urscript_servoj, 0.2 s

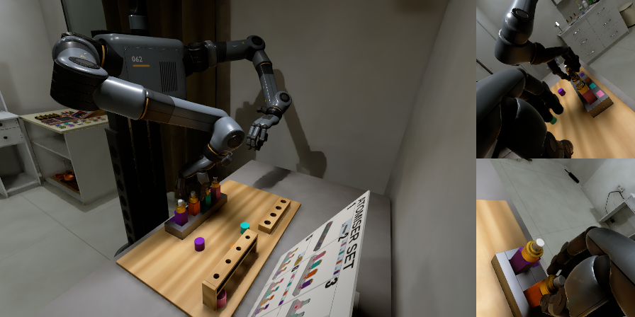R joints 74 38 -88 100 99 -102 -146, 445 -108 101, 0 0 -100, -74 -67 0, 25, tips 17 26 124, 25 67 125, 6 68 124, -13 40 66. L joints 79 91 -119 112 -2 39 56, 446 195 182, 5 -33 -94, -12 93 -34, 36, tips 17 -20 123, 26 -73 125, 6 -72 124, -13 -40 67. Torso joints 704. Camera 925 -482 493, -58 70 -40, 76 65 4
servoj([1.2850, 0.6681, -1.5406, 1.7374, 1.7223, -1.7831, -2.5399]) # right
rq_move(189) # right
set_thumb([0.017, 0.026, 0.124]) # right
set_index([0.025, 0.067, 0.125]) # right
set_middle([0.006, 0.068, 0.124]) # right
set_ring([-0.013, 0.040, 0.066]) # right
servoj([1.3780, 1.5967, -2.0733, 1.9501, -0.0359, 0.6856, 0.9834]) # left
rq_move(160) # left
set_thumb([0.017, -0.020, 0.123]) # left
set_index([0.026, -0.073, 0.125]) # left
set_middle([0.006, -0.072, 0.124]) # left
set_ring([-0.013, -0.040, 0.067]) # left
set_torso([0.704])

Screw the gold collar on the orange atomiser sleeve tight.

servoj([1.2859, 0.6647, -1.5416, 1.7377, 1.7212, -1.7861, -2.5374]) # right
rq_move(209) # right
set_thumb([0.017, 0.029, 0.124]) # right
set_index([0.025, 0.062, 0.125]) # right
set_middle([0.006, 0.062, 0.124]) # right
servoj([1.3776, 1.5972, -2.0733, 1.9502, -0.0356, 0.6865, 0.9822]) # left
rq_move(161) # left
